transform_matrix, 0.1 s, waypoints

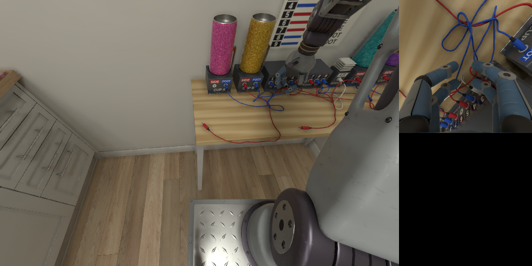R 846 -186 79, 3 -1 -100, 77 64 2, 22, tips 18 -19 147, 18 19 147, -18 19 146, -18 -19 147. Base. Head 0 55. Camera 304 190 493, 58 0 -82, 0 -100 0
matrix: -0.638 0.770 0.032 0.846 0.770 0.638 -0.006 -0.186 -0.025 0.021 -0.999 0.079; gripper: 0.022; thumb: 0.018 -0.019 0.147; index: 0.018 0.019 0.147; middle: -0.018 0.019 0.146; ring: -0.018 -0.019 0.147
base: 0.000 0.000 0.000
head: 0.000 0.957

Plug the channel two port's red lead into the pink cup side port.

matrix: 0.148 0.989 0.022 0.817 0.989 -0.148 -0.006 -0.193 -0.003 0.023 -1.000 0.084; thumb: 0.018 -0.019 0.146; ring: -0.018 -0.019 0.146
head: 0.000 0.946
